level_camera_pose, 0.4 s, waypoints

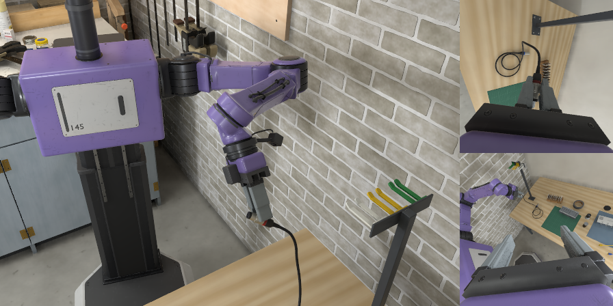R -439 322 657, 74 66 -17, -30 8 -95, 94. L 68 620 642, 31 80 -51, 33 -59 -74, 17. Base. Camera 929, 0 59 81, 100 -1 0
R390580414574566483470508405094 L517655411531580449533441426017 B500500500

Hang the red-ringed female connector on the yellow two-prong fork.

L532636410521577440570445454000
